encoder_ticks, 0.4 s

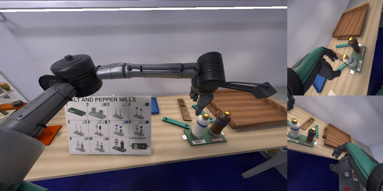R joints 103 116 -76 127 92 -74 13, 342 -444 270, -1 0 -100, 100 -1 -1, 28, tips 15 25 125, 24 68 125, 7 68 125, -10 40 66, -22 39 60. L joints 101 11 -86 100 63 -79 69, 443 -137 224, 0 -1 -100, -92 40 0, 38, tips 15 -21 124, 24 -73 125, 6 -73 125, -10 -40 66, -21 -39 59. Torso joints 289. Base. Camera 122 19 507, 77 19 -60, 22 -98 -2
3225,3365,1181,3494,3097,1208,2192,28,15,25,125,24,68,125,7,68,125,-10,40,66,-22,39,60,3195,2174,1069,3191,2765,1153,2832,38,15,-21,124,24,-73,125,6,-73,125,-10,-40,66,-21,-39,59,289,0,0,2048

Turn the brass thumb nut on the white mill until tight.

3224,3365,1179,3493,3095,1210,2191,27,14,26,124,24,68,125,7,68,125,-10,40,66,-21,39,59,3224,2280,1094,3335,2790,1039,2967,61,15,-9,124,24,-85,125,6,-85,125,-10,-40,66,-21,-40,59,289,0,0,2048
